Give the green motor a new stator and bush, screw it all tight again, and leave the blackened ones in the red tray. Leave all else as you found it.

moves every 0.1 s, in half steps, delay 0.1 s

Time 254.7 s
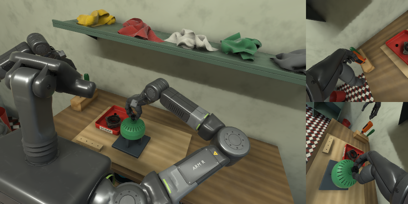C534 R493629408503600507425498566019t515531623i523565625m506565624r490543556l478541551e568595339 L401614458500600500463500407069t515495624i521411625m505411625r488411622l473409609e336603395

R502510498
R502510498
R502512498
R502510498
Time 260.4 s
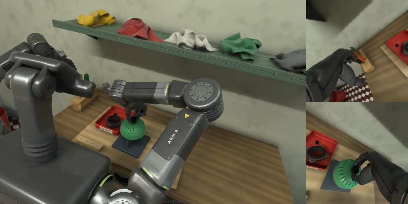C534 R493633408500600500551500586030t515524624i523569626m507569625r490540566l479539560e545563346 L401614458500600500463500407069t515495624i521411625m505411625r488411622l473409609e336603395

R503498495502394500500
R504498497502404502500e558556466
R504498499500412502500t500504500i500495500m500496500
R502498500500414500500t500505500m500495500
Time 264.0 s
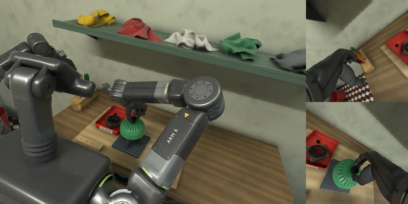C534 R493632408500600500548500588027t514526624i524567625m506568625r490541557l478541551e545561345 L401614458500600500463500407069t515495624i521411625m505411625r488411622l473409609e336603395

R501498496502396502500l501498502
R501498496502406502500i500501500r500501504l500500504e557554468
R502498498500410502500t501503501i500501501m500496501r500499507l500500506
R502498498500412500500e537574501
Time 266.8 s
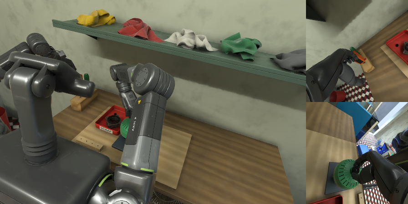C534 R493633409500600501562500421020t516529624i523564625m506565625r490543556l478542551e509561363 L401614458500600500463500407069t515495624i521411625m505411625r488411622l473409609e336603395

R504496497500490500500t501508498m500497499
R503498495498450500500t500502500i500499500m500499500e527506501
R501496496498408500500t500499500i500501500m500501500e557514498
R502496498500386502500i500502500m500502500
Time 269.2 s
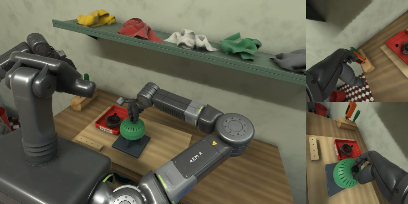C534 R493633408500600500469500595018t514532623i524566625m506565624r490540563l479539557e564579337 L401614458500600500463500407069t515495624i521411625m505411625r488411622l473409609e336603395

R500496500500608500500r500500497
R500496500500616500500r500500497l500500498e408442558
R500498500500618498500t504521493i499488497m500490497r500501497l500500498
R502496502500618498500t503518494i499490497m500492497l500500498
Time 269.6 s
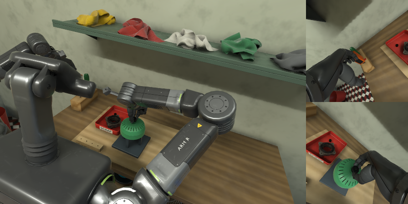C534 R493633408499600500551501586018t515531623i523565625m505563624r490540559l479540554e545565349 L401614458500600500463500407069t515495624i521411625m505411625r488411622l473409609e336603395

R502496502500618498500t503516495i499491498m500493498r500501498l500501498e402482557
R502498502500618498500t503513496i499493498m500495498
R504498501500616498500t504511497i499495499m500496499r499501499l500501499e419504545
R504498499500618498500t504509498i499496499m500497499e417496533
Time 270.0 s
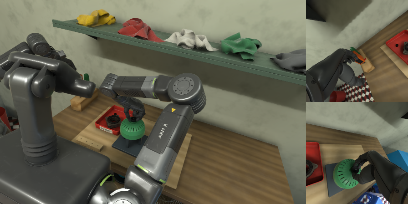C534 R493633408499600500595501530019t514530624i524564625m506563625r491541557l479541552e531563357 L401614458500600500463500407069t515495624i521411625m505411625r488411622l473409609e336603395

R506498499500618498500t504508498i499497499m500498499r499501499l500501499e425494524
R504496501500608500500r500501499
R506498499500592500500t504511497e468518523
R506498499500580498500t503512497i500495499m500496499r500501500e444486503
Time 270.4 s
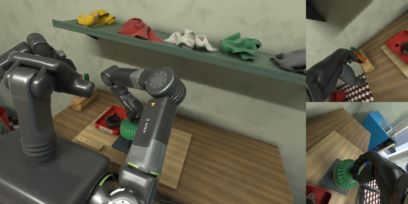C534 R493633409499600500588501452020t514529624i523565625m506564625r490542556l478542551e518564363 L401614458500600500463500407069t515495624i521411625m505411625r488411622l473409609e336603395

R506498499500524498500t502506499i500498500m500498500
R504496499502448500500t501500500i500501500m500501500r500499500e513492491
R506498499502400502500t501498500i500501500m500501500r500499500e551500488
R504498499502386500500i500502500m500502500
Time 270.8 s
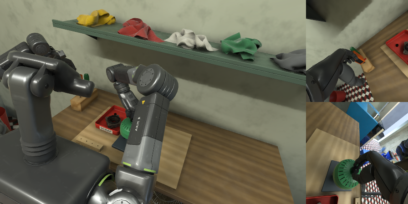C534 R493633409500600500580500440021t515528624i523565625m505564625r490543556l478542551e514562363 L401614458500600500463500407069t515495624i521411625m505411625r488411622l473409609e336603395

R502496498502384500500t499498500i500503500m500503500
R497496495500384498500i500502500
R499496494500382498500e566486456
R499498494500384500500m500501500l500500501
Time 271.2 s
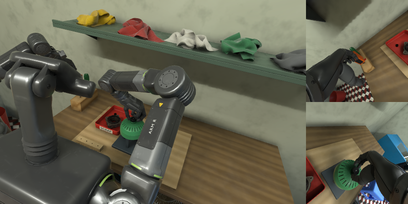C534 R493633409500600500596500527028t514525624i523568625m505567625r490542556l478542551e529558354 L401614458500600500463500407069t515495624i521411625m505411625r488411622l473409609e336603395

R501498496500384500500m500501500r500500503l500499501e591508446
R501500496500386500500t501500500i500501500m501501500r500499504l501498505
R501498496502384500500m501501500r500499507l500499503e600538443
R501498496500384502500t501499500l501499505
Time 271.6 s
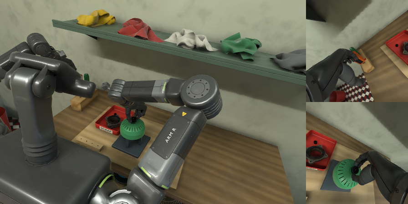C534 R493633408500600500553500585028t514525624i523568625m506568625r490541559l478541553e543560346 L401614458500600500463500407069t515495624i521411625m505411625r488411622l473409609e336603395

R503498495500394502500r500499504l501499504
R504498497500402502500r500500502l501499504e564554462
R504498499502410500500t500503500i500497500m500497500r500500502
R502498498502412500500t500504500i500495500m500496500l500500501e538564494
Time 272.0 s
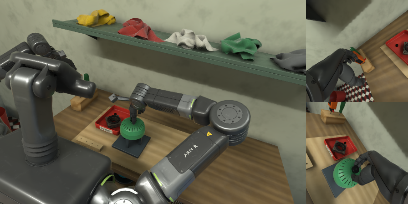C534 R493633408500600500479500598030t515524624i523569625m506569625r490540565l479539558e560572336 L401614458500600500463500407069t515495624i521411625m505411625r488411622l473409609e336603395

R502500498500414500500m500496500e537596513
R504498497500446502500t500501500i500499500m500499500e522580518
R504500497500510500500t501508498i500497499m500496498r500500499l500500499
R501498496500564500500t502519494i499491497m499492496r500500497l500500497
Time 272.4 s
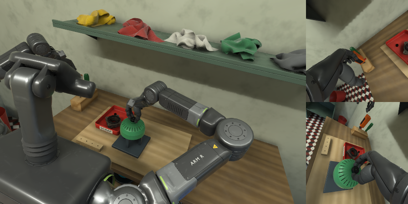C534 R493633408499600500432500573023t515527624i524566625m506566625r490540566l479539559e567587337 L401615458500600500463500407069t515495624i521411625m505411625r488411622l473409609e336603395

R499498496500586500500t502525491i498487496m499488495l501500497
R500498498500592500500t502523492r500500497e462438516
R500496500500596500500t503523492i498486496m500486495r500500497l501501498e446430527
R502498500500606500500t503517494i498489497m500489496l501500498
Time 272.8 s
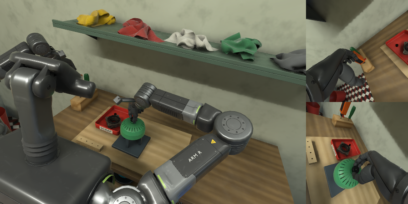C534 R493633408500600500478500598019t515531623i524564625m506566624r490540563l479539557e563578338 L401614458500600500463500407069t515495624i521411625m505411625r488411622l473409609e336603395

R502498500500614500500t502514496i499492498m500491497r500500497l500500498e413440555
R502498500500618500500t501511497i499494498m500494498l500500498
R502498500500616500500t501510497i499495498r500501497l500500498e400464559
R504498499500616500500i499496499m500495499l500501498
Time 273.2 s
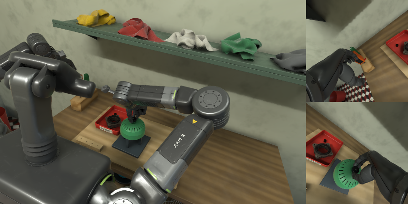C534 R493633408499600500553500585019t515530624i524564625m506565625r490540559l479539554e547566348 L401614458500600500463500407069t515495624i521411625m505411625r488411622l473409609e336603395

R504498499500614500500t501510498
R504498499500616500500t502511497r499501499e418502548
R504498499500618500500t502514496i499495499m499494498l500501499e420498537
R505498497500616500500t503516496i499494499m499493498r500501499e420494529
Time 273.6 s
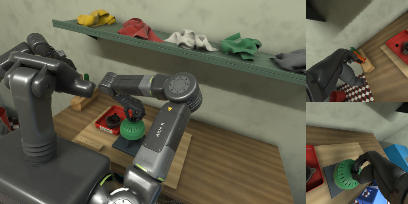C534 R493633409499600500598501517020t514528624i524563625m507564625r490541557l479540552e529563359 L401614458500600500463500407069t515495624i521411625m505411625r488411622l473409609e336603395

R505498497500610500500t503515496r500501499l500501499
R505498497500596500500t502513497i499496499m500495498r500501499
R505500497498584500500t502509498i499497499m500496499e455498509
R505498497500566500500t502507498i500498499m500497499e433470493
